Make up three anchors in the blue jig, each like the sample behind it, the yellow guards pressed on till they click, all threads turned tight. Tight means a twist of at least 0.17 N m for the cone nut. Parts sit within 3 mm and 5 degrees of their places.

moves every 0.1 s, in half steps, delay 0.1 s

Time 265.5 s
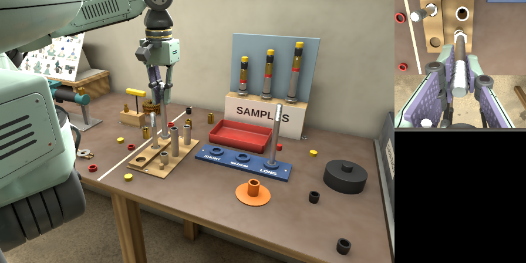C529 R478566421500600500590500457014e399526390

R612508505
R612514505
R612516505
R610522505
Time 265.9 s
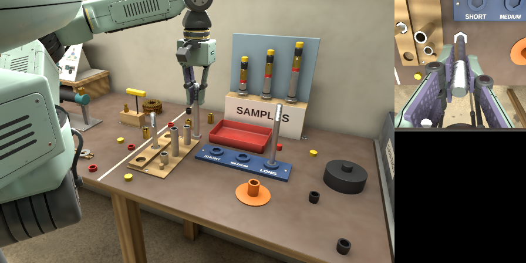C529 R501568421500600499590500457014e419525398

R605530504e595506521
R601540503e591512518
R588544502
R568544504
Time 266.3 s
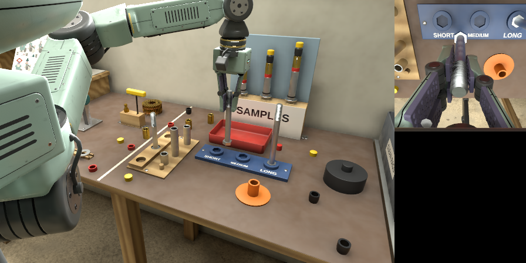C529 R522574422500600500590500457014e438528402

R540532503
R517516502500500500500
hold
hold
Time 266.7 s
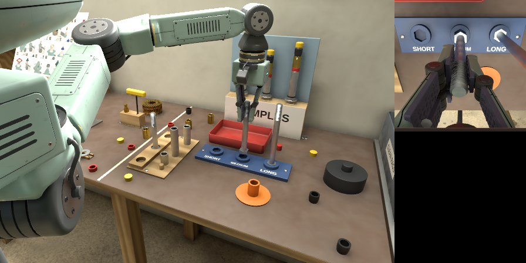C529 R530580422500600500590500457014e443530403

hold
hold
R499512502
R497524500500502500500
R497530500
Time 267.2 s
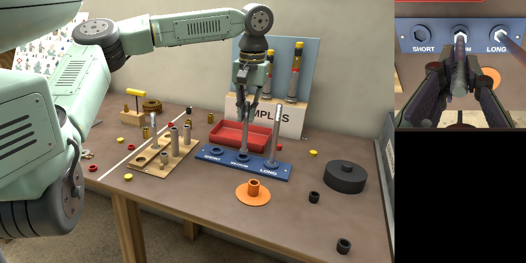C529 R530582423500600500590500457014e442531403

R499526502
R500514500
R500504500
hold
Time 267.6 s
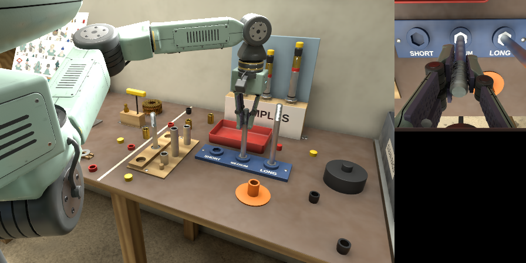C529 R530586423500600500590500456014e442533404

hold
R500504500500500500524
hold
hold
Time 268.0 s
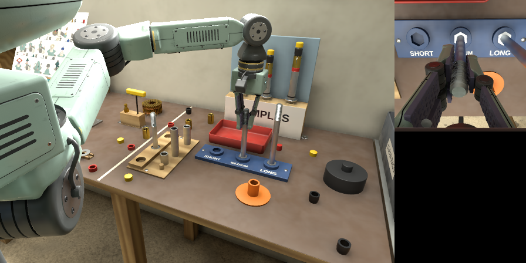C529 R530586423500600500590500456017e442533404

hold
hold
hold
R493494486
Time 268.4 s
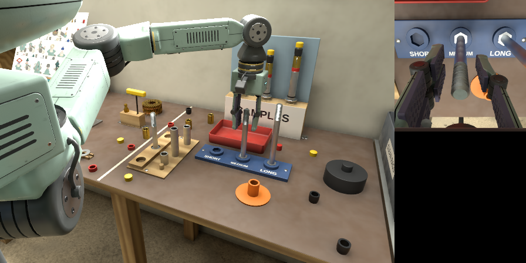C529 R530586423500600500590500456038e442533404

R482486463
R460478452
R437474456
R418476482
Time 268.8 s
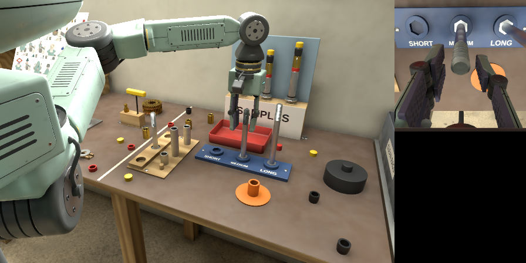C529 R524583416500600500590500456038e433530403

R406482511
R399486534
R398488544e416500478
R401488544e422500474
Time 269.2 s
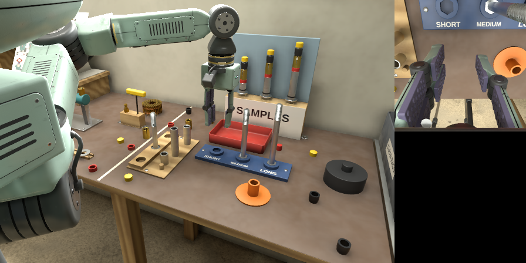C529 R505579418500600500590500456038e415529399

R400488546
R401488544500498500500
R400488546
R401490544
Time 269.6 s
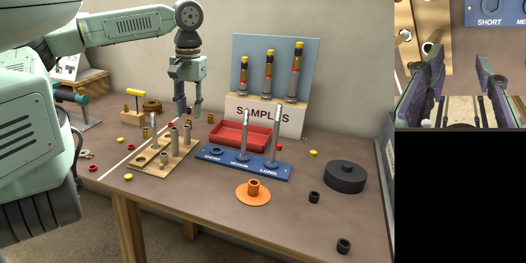C529 R485577427501600500590499457038e400531393

R400488546
R413490539
R427492532
R455496522
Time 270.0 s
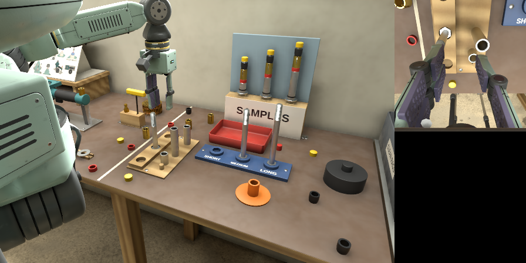C529 R466575436501600500590499457038e390533388

R481498510
R495498503
hold
R500500500
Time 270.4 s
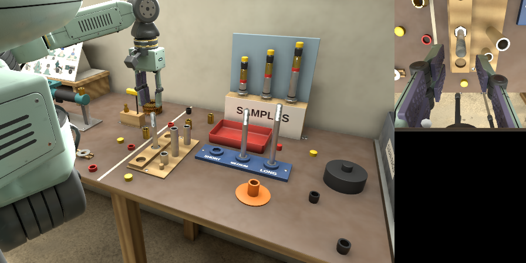C529 R461574438500600500590500457038e389533387

R501516498
R503540500
R500564500e495520503
R500578500e492528503
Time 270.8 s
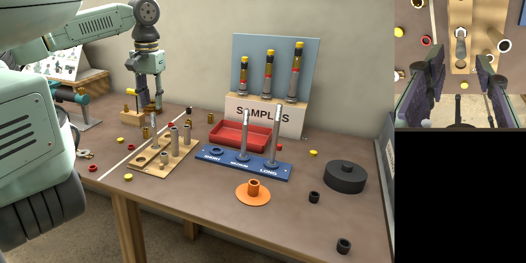C529 R462579438500600500590500457038e388536388

R500574500500498500500
R501564498
R500542500500500500500
hold
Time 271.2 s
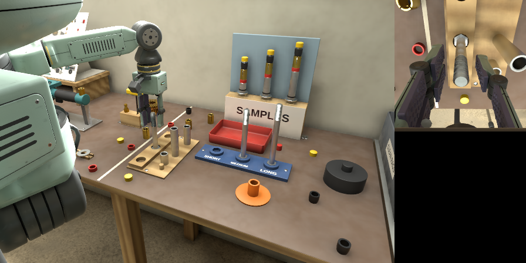C529 R462594438500600500591500458038e387541388

R500502500
hold
hold
R500500500500500500462
hold
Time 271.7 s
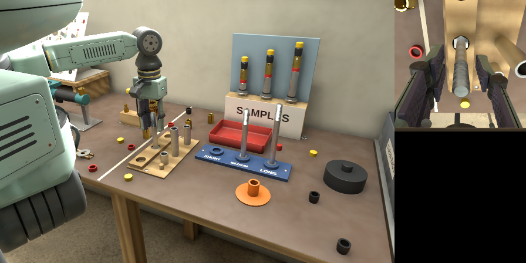C529 R462595438500600500591500457038e387542388

hold
hold
hold
hold
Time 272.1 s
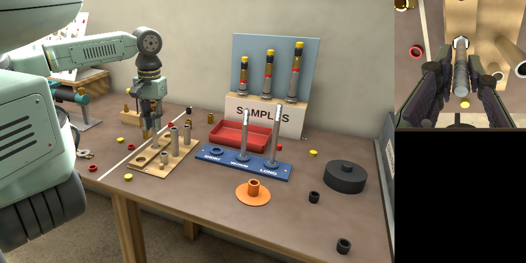C529 R462595438500600500591500457014e387542388

hold
hold
hold
hold
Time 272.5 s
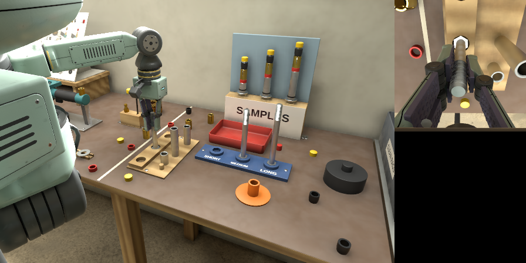C529 R462595438500600500591500457014e387542388

R500484500
R502454501
R508420499
R521398497
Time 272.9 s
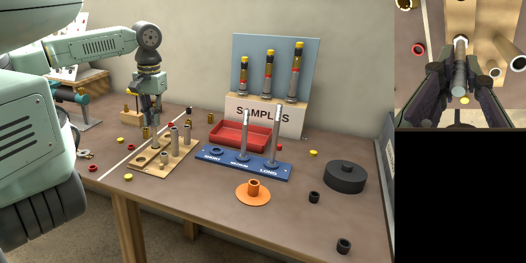C529 R462586438500600500591500458014e388538388

R545400494
R569416491
R590448488
R604482487
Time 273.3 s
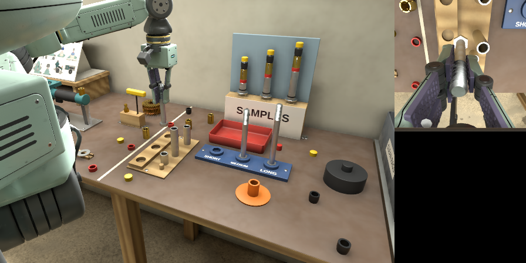C529 R475569436500600500590500457014e399529392

R607516487
R605538488
R601552487
R596560487
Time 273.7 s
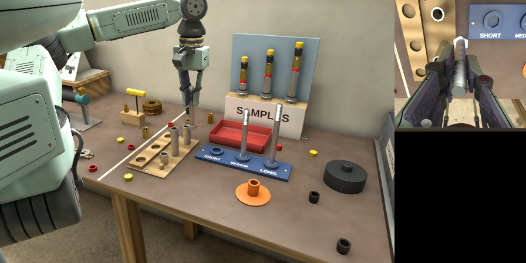C529 R497576433499600500590501457014e415530399

R581560488
R563556491
R538538496e526510509
R517518499
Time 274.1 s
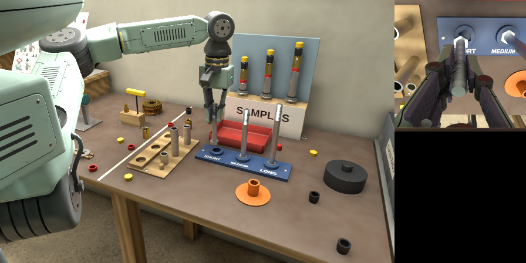C529 R510587432499600500590500457014e425535403

hold
hold
hold
hold
R498510499
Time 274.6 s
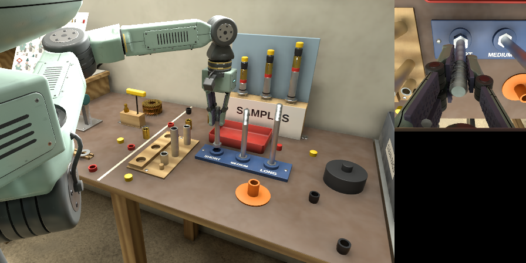C529 R511587432500600500591500458013e425534403

R498522499
R498530499
R500526497
R498514499
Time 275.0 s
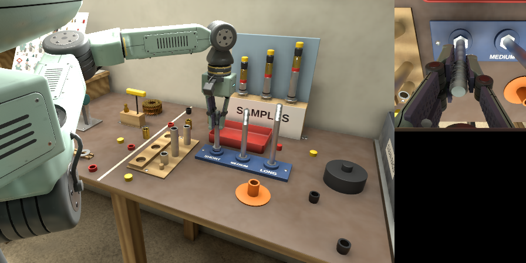C529 R510592431500600500590500457013e425537404

R500504500
R500500500
hold
R500502500500502500540
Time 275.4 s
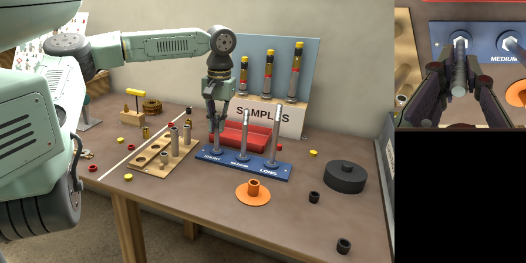C529 R510593431500600500591500458013e425537404

R500502500500502500540
R500500500500500500540
R500500500500500500538
hold
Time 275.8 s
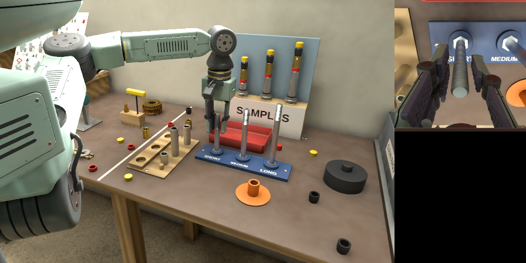C529 R510593431500600500590500457036e425537404

R500500500
hold
hold
R498498496
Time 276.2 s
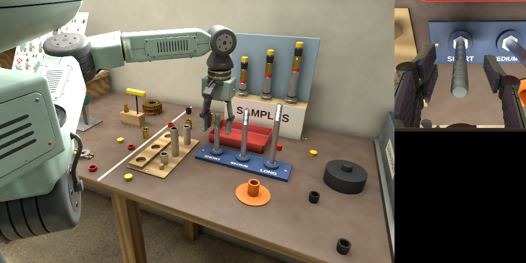C529 R510593431500600500590500457057e425537404

R488490474
R472482452500498500500
R446476446504488498500
R424478456507478498500
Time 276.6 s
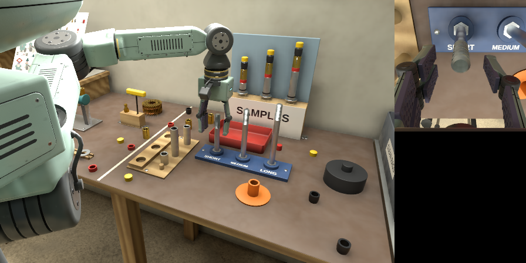C529 R505590424500600501591500459057e417534401

R402484482510470498500
R391488504510466498500
R388492519510464498500
R388496522511462499500
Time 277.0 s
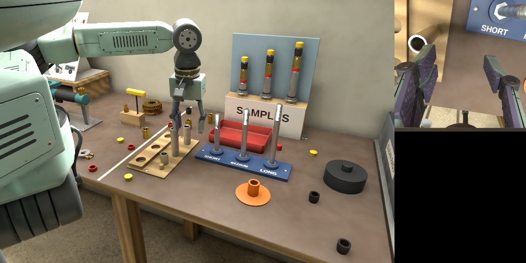C529 R484588423501600509598501481057e397531392

R387498524511460499500e414510444
R387500524513458500500e420524446
R387504524513460503500e428522446
R388508522512460508500
